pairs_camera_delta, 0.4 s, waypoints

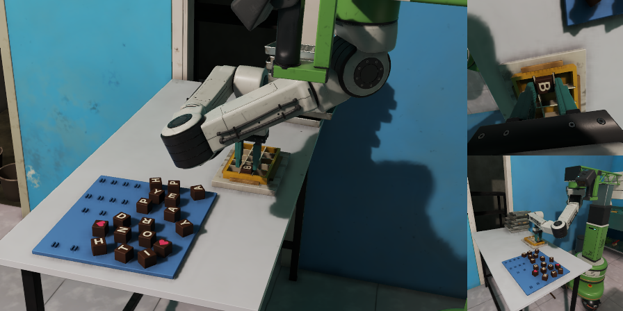R 36 19 1645, -4 90 44, -97 -15 21, 35. Base. Camera 811, 4 -89 -45

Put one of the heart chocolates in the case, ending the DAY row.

position x=-69 y=+38 z=-123 rotation rx=-0.1 ry=+5.5 rz=+2.8 | base forward=+0 left=+0 turn_left=+0.0
